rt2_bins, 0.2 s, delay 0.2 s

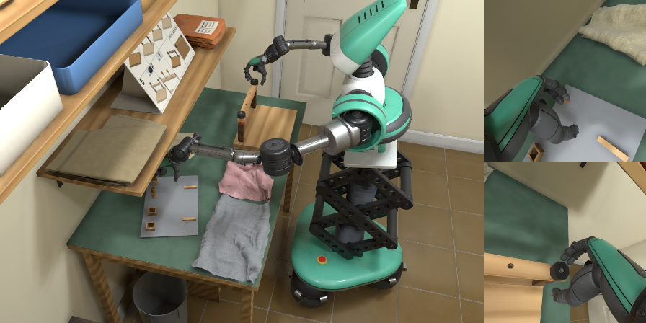R 503 -248 173, 1 1 -100, 94 -35 1, 53, tips 15 13 124, 24 80 125, 6 80 125, -10 40 66, -22 39 60. L 707 321 67, 0 0 -100, -96 26 0, 47, tips 15 -15 125, 23 -77 125, 6 -78 125, -10 -40 66, -21 -39 60. Base. Camera 133 1469 1286, 18 -72 -67, -97 -25 0

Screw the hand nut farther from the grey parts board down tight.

0 129 129 128 128 128 157 116 128 128 128 128 128 128 128 128 128 128 128 128 128 128 128 128 128 128 128 128 128 129 128 128 128 128 128 128 128 128 128 128 128 128 128 128 128 128 128 128
